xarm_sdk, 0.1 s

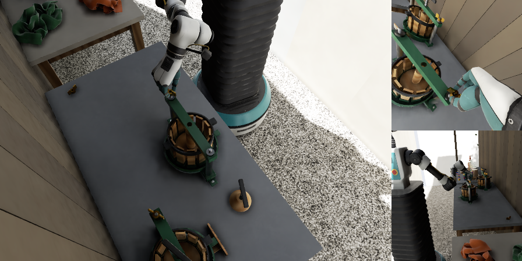R 452 -520 254, -1 -1 -100, 50 -86 0, 8, tips 15 30 125, 16 61 125, 7 44 65, -10 42 58, -21 41 53. Base. Camera 1070 -661 1104, -45 17 -87, 37 93 -1
arm.set_servo_cartesian([451.6, -520.0, 253.5, 179.8, 0.7, 30.1])
arm.set_gripper_position(71)
arm.move_thumb(15.2, 29.7, 124.5)
arm.move_index(15.5, 61.4, 125.4)
arm.move_middle(6.7, 44.0, 64.9)
arm.move_ring(-10.0, 42.0, 58.2)
arm.move_little(-21.4, 41.1, 52.8)
base.move(0.0, 0.0, 0.0)

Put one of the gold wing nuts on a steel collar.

arm.set_servo_cartesian([451.7, -519.4, 252.9, 179.8, 0.7, 30.1])
arm.set_gripper_position(0)
arm.move_thumb(15.5, 35.9, 123.1)
arm.move_index(16.4, 55.3, 123.6)
arm.move_middle(6.6, 44.1, 65.1)
arm.move_ring(-10.1, 42.0, 58.2)
arm.move_little(-21.6, 41.6, 52.3)
base.move(0.1, -0.1, 0.0)
